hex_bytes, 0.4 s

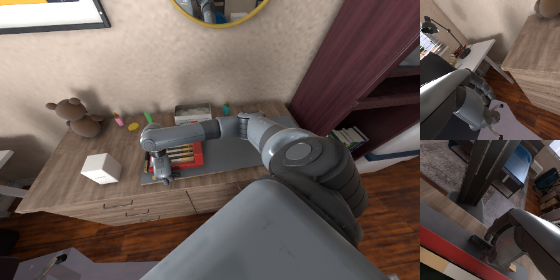R -192 603 267, -2 99 17, 12 17 -98, 20, tips 17 28 124, 25 64 124, 6 65 124, -13 40 66. L -625 472 -65, 0 100 2, 89 1 -45, 23, tips 17 -27 124, 25 -67 125, 6 -67 125, -14 -68 121. Base. Head -38 52. Camera 648, -2 79 61, 100 2 0

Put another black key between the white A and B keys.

7F883A7F46828037FCD797FB8327F38008008008007EC800800800800800800800800800800C16800800800800800800800800800800800800800800800800800
